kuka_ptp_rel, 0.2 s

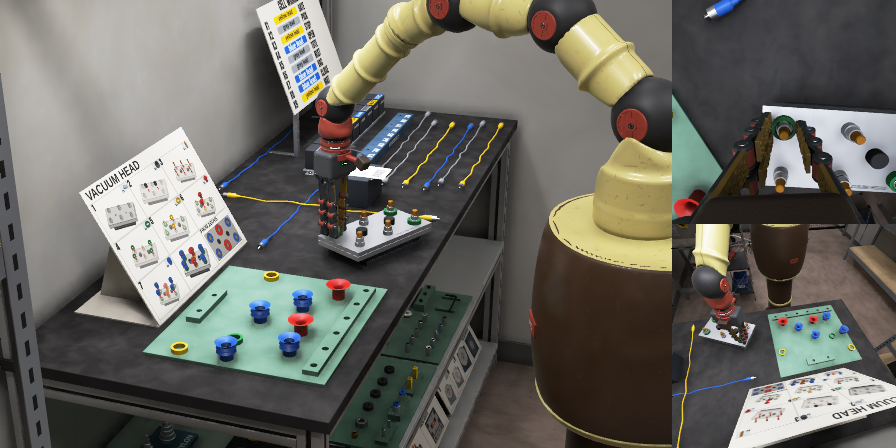R joints 45 54 25 55 0 45 -6, 556 -521 72, 0 0 -100, -63 -78 0, 30. Torso joints 414. Camera 510 1630 1006, 2 -92 -40, -100 -2 -1

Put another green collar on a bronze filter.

PTP_REL {A1 0.00, A2 0.42, A3 -0.05, A4 -0.29, A5 -0.05, A6 -0.05, A7 0.02}
GRIP(42.9)
